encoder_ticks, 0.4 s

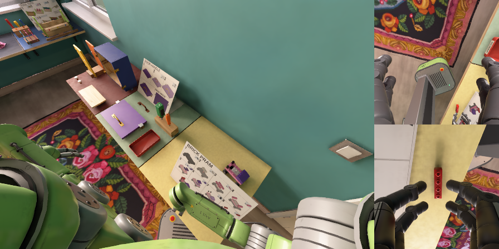R joints -63 -25 26 83 149 101 56, 200 38 68, -1 -1 -100, -91 41 0, 28, tips 18 -22 147, 18 22 147, -18 22 146, -18 -22 147. L joints 62 -23 85 48 56 -142 148, 269 552 327, 0 0 -100, 90 -44 0, 126, tips 18 74 147, 18 -74 147, -18 -74 147, -18 74 147. Torso joints 839. Base. Camera 103 8 959, 56 4 -82, 8 -100 0
1334,1760,2344,2990,3740,3201,2683,28,18,-22,147,18,22,147,-18,22,146,-18,-22,147,2753,1792,3016,2589,2683,428,3729,126,18,74,147,18,-74,147,-18,-74,147,-18,74,147,839,0,0,2048

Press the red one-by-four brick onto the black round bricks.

1335,1761,2339,2989,3747,3188,2687,27,18,-22,147,18,22,147,-18,21,146,-18,-22,147,2753,1792,3016,2588,2683,428,3729,126,18,74,147,18,-74,147,-18,-74,147,-18,74,147,839,0,0,2048
